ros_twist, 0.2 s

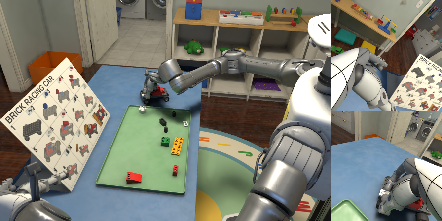R 741 -110 800, 29 21 -93, 69 -72 5, 2, tips 18 38 122, 19 64 123, 7 48 68, -11 47 60. L 536 579 996, 47 -79 -40, -77 -58 26, 104, tips 9 10 133, 25 -112 135, 6 -113 135, -11 -113 131. Camera 88 778 1459, 43 -71 -56, -85 -53 2

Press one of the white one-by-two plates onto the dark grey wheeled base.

right_twist: {linear: {x: 0.000, y: 0.001, z: -0.003}, angular: {x: -0.01, y: 0.00, z: 0.00}}
right_gripper: {position: 0.000}
right_thumb: {thumb_x: 0.000, thumb_y: 0.000, thumb_z: 0.000}
right_index: {index_x: 0.000, index_y: 0.000, index_z: 0.000}
right_middle: {middle_x: 0.000, middle_y: 0.000, middle_z: 0.000}
right_ring: {ring_x: 0.000, ring_y: 0.000, ring_z: 0.000}
left_twist: {linear: {x: 0.000, y: 0.000, z: 0.000}, angular: {x: 0.00, y: 0.00, z: 0.00}}
left_gripper: {position: 0.104}
left_thumb: {thumb_x: 0.000, thumb_y: 0.000, thumb_z: 0.000}
left_index: {index_x: 0.000, index_y: 0.000, index_z: 0.000}
left_middle: {middle_x: 0.000, middle_y: 0.000, middle_z: 0.000}
left_ring: {ring_x: 0.000, ring_y: 0.000, ring_z: 0.000}
